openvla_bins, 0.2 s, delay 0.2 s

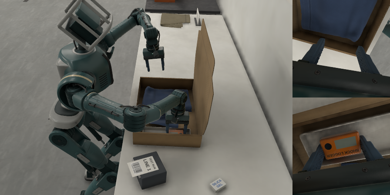R 148 180 1382, -2 87 49, -100 -4 4, 74. L 53 -162 1542, 14 79 60, -99 8 13, 70. Base. Camera 1811, 1 -79 -61

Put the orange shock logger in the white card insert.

128 129 129 128 128 128 149 128 128 128 128 128 128 163 128 128 128
